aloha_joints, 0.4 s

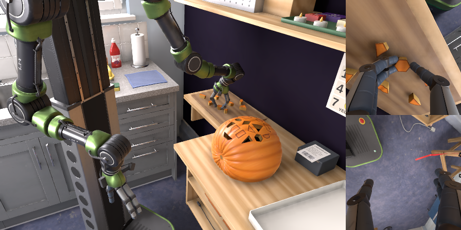R joints -7 -31 117 5 -107 16, 258 -203 67, 30 -6 -95, 94 -14 31, 126, tips 0 -75 146, 12 74 147, -12 74 147. L joints 66 24 52 -32 -100 -52, 216 671 33, 0 0 -100, -97 -22 0, 25, tips 0 23 146, 12 -19 147, -12 -20 147. Torso joints 815. Base. Camera 728 -598 778, -48 71 -52, 84 55 -1
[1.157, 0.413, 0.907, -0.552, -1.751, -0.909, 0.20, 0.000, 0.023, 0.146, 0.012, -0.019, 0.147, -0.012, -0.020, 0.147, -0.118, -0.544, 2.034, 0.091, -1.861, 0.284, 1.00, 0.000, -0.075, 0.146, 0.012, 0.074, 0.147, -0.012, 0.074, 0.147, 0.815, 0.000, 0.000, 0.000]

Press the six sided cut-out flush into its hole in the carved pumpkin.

[1.156, 0.396, 0.976, -0.558, -1.796, -0.936, 0.07, 0.000, 0.014, 0.143, 0.012, -0.013, 0.145, -0.012, -0.012, 0.145, -0.118, -0.544, 2.034, 0.091, -1.861, 0.283, 1.00, 0.000, -0.075, 0.146, 0.012, 0.074, 0.147, -0.012, 0.074, 0.147, 0.815, 0.000, 0.000, 0.000]
